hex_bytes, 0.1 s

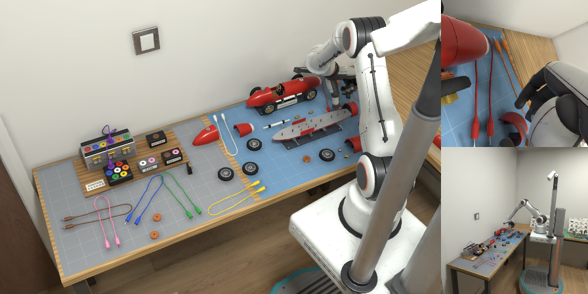R 475 1229 1406, 30 93 -23, 59 1 81, 37, tips 22 26 165, 21 107 168, 9 62 105, -14 57 94, -30 55 85. Base. Camera 1269, -1 73 69, 100 1 0

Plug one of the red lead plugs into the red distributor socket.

81E804853800800800BA9800800800800800800800800800800800800800800800800800800
